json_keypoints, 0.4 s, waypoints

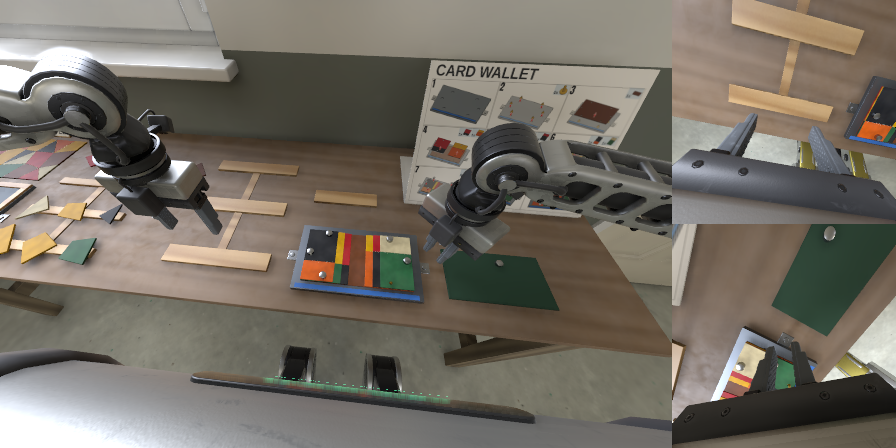R 337 -162 65, 0 0 -100, -75 -66 0, 21. L 315 275 123, 0 1 -100, -3 -100 -1, 72. Base. Head 5 54. Camera 113 7 435, 58 6 -81, 10 -100 0
{"right": {"points": [336.5, -161.7, 185.2, 351.9, -148.3, 65.2, 321.1, -175.3, 65.2]}, "left": {"points": [315.5, 273.8, 243.1, 314.3, 229.3, 122.5, 316.6, 321.3, 123.7]}, "base": [0.0, 0.0, 0.000], "head": [0.095, 0.943]}

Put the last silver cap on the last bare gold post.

{"right": {"points": [353.3, -311.2, 172.2, 368.8, -297.9, 52.2, 338.0, -324.9, 52.2]}, "left": {"points": [315.6, 273.8, 242.7, 314.4, 229.3, 122.1, 316.8, 321.3, 123.3]}, "base": [-0.1, -0.1, 0.000], "head": [0.093, 0.942]}
